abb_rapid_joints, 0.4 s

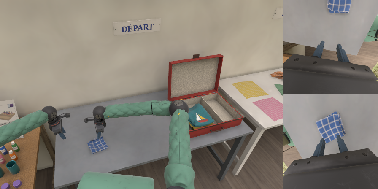R joints 96 37 -101 102 -85 72 -21, 785 -74 119, 3 16 -99, 100 -9 1, 38. L joints 108 39 -113 97 110 -70 -43, 818 142 183, -2 -18 -98, -100 10 0, 41. Torso joints 618. Base. Camera -153 28 1192, 71 -33 -62, -41 -91 1
T_ROB_R: MoveAbsJ [95.8,36.8,-101.4,102.2,-85.1,72.1,-20.8], vmax, fine, tool0;
T_ROB_R: g_MoveTo 38.5;
T_ROB_L: MoveAbsJ [108.4,38.9,-112.5,97.4,109.5,-69.9,-43.2], vmax, fine, tool0;
T_ROB_L: g_MoveTo 41.0;
Set_torso [618.5];
Set_base [0.0,0.0,0.0];

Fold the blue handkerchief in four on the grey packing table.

T_ROB_R: MoveAbsJ [94.6,30.0,-104.6,91.6,-84.1,76.7,-30.2], vmax, fine, tool0;
T_ROB_R: g_MoveTo 28.5;
Set_base [-0.1,0.0,0.0];
